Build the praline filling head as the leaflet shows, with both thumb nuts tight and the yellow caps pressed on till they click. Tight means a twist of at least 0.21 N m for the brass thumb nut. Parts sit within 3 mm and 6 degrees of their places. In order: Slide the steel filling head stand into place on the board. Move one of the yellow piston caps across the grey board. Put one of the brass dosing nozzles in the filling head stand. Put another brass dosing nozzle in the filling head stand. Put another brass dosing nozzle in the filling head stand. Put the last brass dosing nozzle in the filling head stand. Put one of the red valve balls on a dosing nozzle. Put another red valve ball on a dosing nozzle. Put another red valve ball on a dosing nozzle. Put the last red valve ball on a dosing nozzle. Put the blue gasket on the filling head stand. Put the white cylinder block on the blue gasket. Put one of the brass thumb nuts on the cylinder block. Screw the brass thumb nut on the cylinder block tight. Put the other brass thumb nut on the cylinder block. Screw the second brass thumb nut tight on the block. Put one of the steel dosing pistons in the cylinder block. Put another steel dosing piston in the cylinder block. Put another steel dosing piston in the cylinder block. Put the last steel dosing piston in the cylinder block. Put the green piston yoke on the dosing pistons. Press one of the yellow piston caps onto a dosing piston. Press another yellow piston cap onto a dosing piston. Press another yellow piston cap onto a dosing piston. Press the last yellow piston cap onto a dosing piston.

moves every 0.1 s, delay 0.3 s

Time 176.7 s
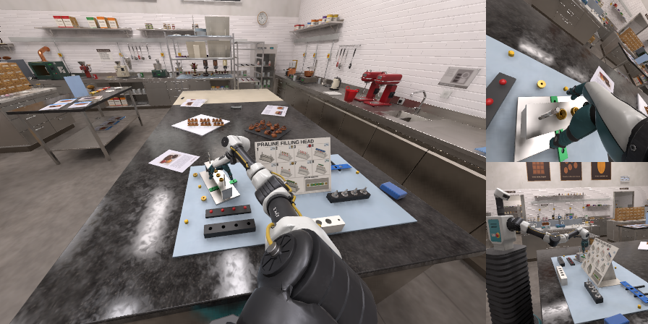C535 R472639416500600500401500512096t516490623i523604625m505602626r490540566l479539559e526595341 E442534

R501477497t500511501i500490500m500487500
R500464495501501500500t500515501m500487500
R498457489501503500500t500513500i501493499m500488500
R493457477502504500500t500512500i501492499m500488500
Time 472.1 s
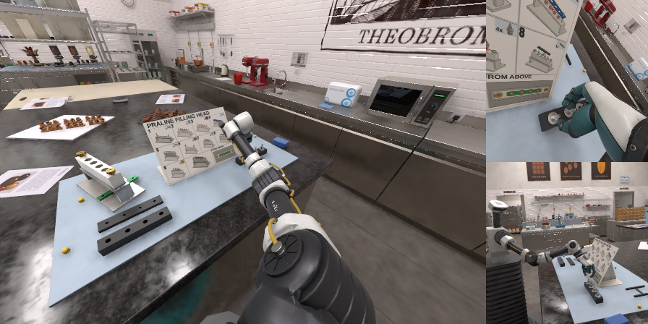C536 R503615441500600500508499600028t515525624i523569625m507568625r490540567l478539560e526590343 E442534

R500498499
R500497500
hold
R500497499
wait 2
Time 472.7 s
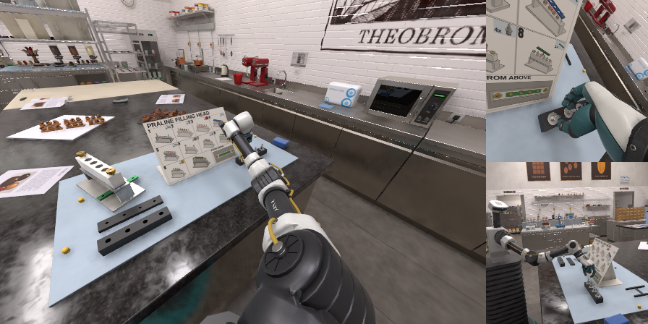C536 R503615442500600500509500600028t515525624i523569625m507568625r490540567l478539560e525590343 E442534

hold
R501510497500499500500
R502522496
R502527496
R501521497500500501500t500506500i500496500m500495500
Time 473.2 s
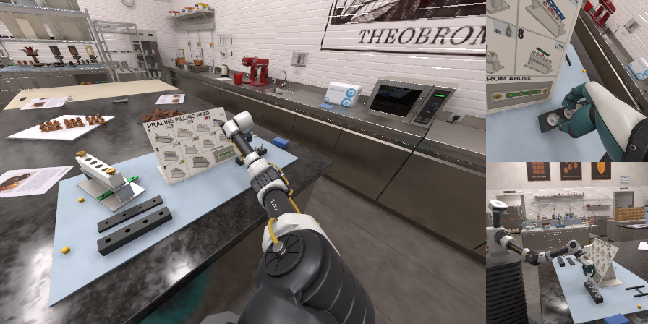C536 R503615442500600501508499600028t515525624i523569625m507568625r490540567l478539560e525590343 E442534

R500512497
R500505497t500505500i500496500m500494500
Rt500504500i500496500m500494500
Rt500504500i500496500m500494500
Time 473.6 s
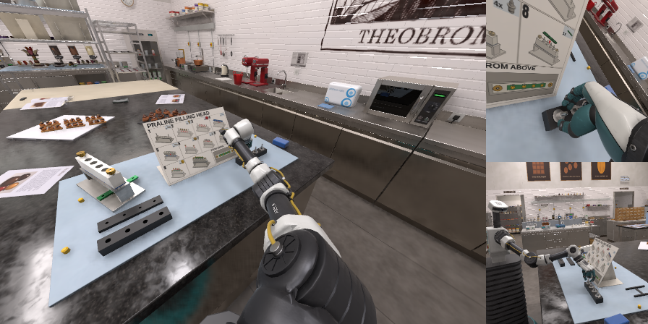C536 R503625442500600500508500600023t515528624i523567625m507565626r490540567l478539560e527593341 E442534

Rt500505500i500496500m500494500
Rt500499500i500496500m500494500
Ri500495500m500499499
Ri500495500
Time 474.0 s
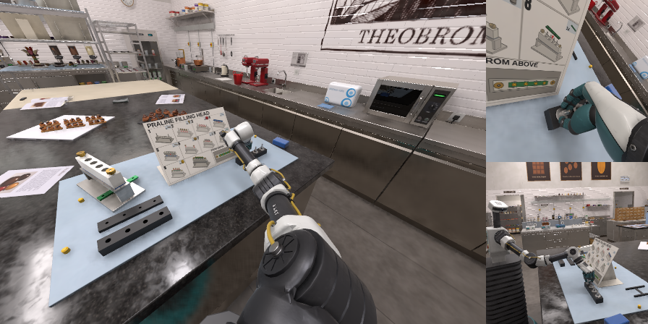C536 R503626441500600500508500600013t515532625i523561625m507559626r490540567l478539560e527594341 E442534

Ri500495500
Rt500503500i500498500m500499500
Rt501508498i500498499m499496499r500500499l501500499
R501495498t501509498r500500497l501500497
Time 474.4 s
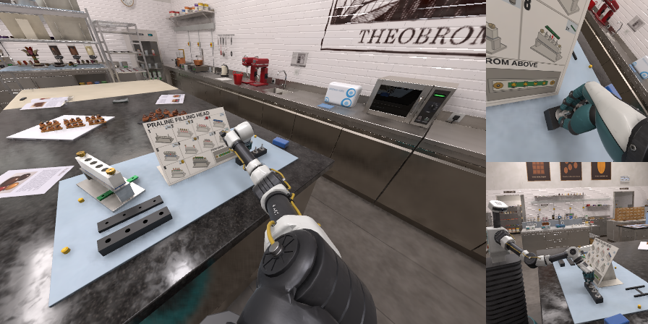C536 R503626441500600500508500600011t515530625i524556626m507557625r490540567l478539560e527594341 E442534

R501491498t501510497i499497498m500496498
R501481498t501510497i499495498m500495498r500500497l501500497
R500471498m500495497r500500497l501500497
R501459495t500510497m500494497r500500497
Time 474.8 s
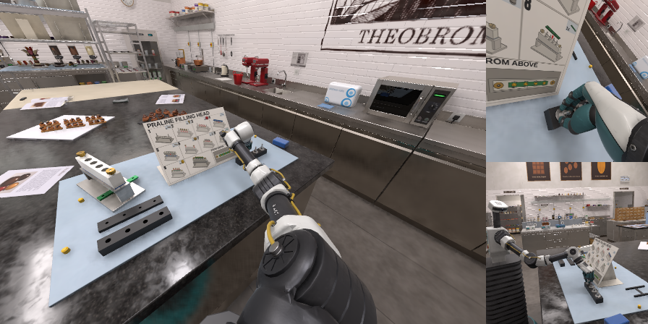C536 R503626441500600500508500600009t515533625i524556625m506557626r490540565l479539558e527593341 E442534

R501450491t500511497i498494498r500500497l500500498
R502445487t501513496m499493497r500500497l500500498
R502443485t501514496i498494498l500501498
R502444484r500501498l500501498
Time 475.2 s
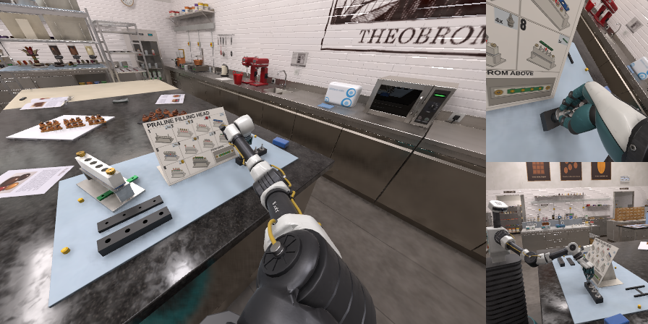C536 R504614441500600500508500600008t515533624i524556625m507556625r490540561l479539555e528589343 E442534

R502444484r500501498
R502445484t500513496i499493497l500501499
R503444484
R502447484r499501499l500501499
